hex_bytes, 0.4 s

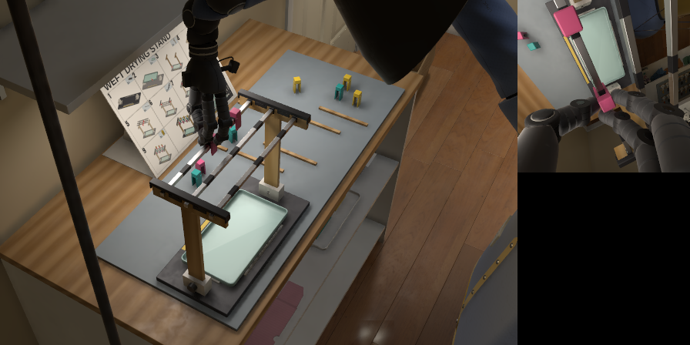R -109 979 1079, 1 95 -30, 55 -25 -80, 4, tips 0 -16 176, 15 18 178, -15 3 177. Base. Camera 1318, 0 71 70, 100 0 0

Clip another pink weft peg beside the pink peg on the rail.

80D7ED82384A77999CFFF800800800800800800800800800800800800
